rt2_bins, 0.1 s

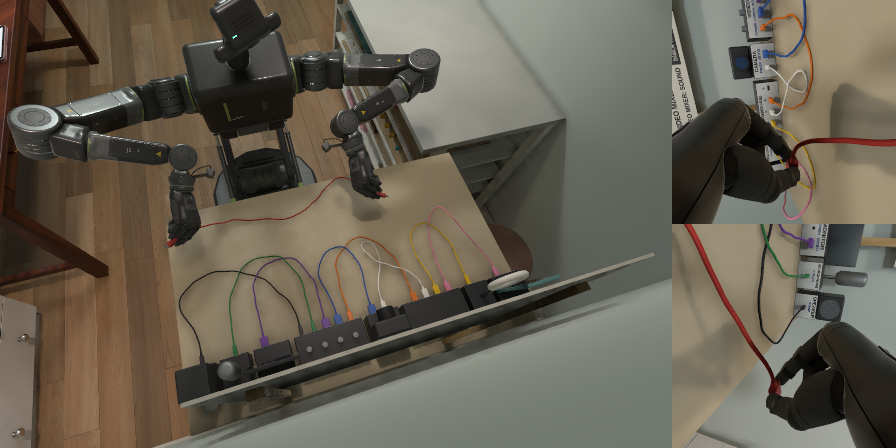R 473 -284 73, 33 -70 -63, 90 43 0, 4, tips 16 33 125, 16 59 126, 7 45 63, -10 43 56, -22 42 51. L 487 302 78, 42 65 -64, -85 53 -2, 0, tips 15 -37 125, 17 -58 126, 6 -45 62, -11 -43 56, -22 -41 51. Base. Camera 954 -30 997, -39 18 -90, 30 95 6

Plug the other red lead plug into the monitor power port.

0 134 125 130 129 127 137 255 128 129 127 128 126 127 128 128 128 128 128 128 128 128 128 134 111 129 128 128 119 255 128 128 128 128 128 128 128 128 128 128 128 128 128 128 128 128 128 128
